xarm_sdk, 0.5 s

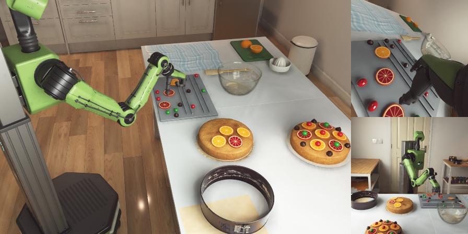R 618 -181 69, -1 1 -100, 100 -10 -1, 55, tips 14 -2 125, 14 94 126, 6 43 74, -10 40 66. Base. Camera -259 -1182 907, 52 60 -61, 75 -66 0
arm.set_servo_cartesian([618.0, -180.7, 68.6, -179.6, -0.3, 84.5])
arm.set_gripper_position(491)
arm.move_thumb(14.4, -1.5, 124.5)
arm.move_index(14.4, 94.5, 125.8)
arm.move_middle(6.0, 43.3, 74.2)
arm.move_ring(-9.8, 40.4, 65.7)
base.move(0.0, 0.0, 0.0)

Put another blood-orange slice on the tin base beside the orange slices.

arm.set_servo_cartesian([627.5, -118.3, 53.7, -180.2, -0.8, 95.3])
arm.set_gripper_position(489)
arm.move_thumb(14.6, -1.7, 124.5)
arm.move_index(14.5, 94.7, 125.8)
arm.move_middle(6.0, 43.3, 73.8)
arm.move_ring(-9.8, 40.2, 65.1)
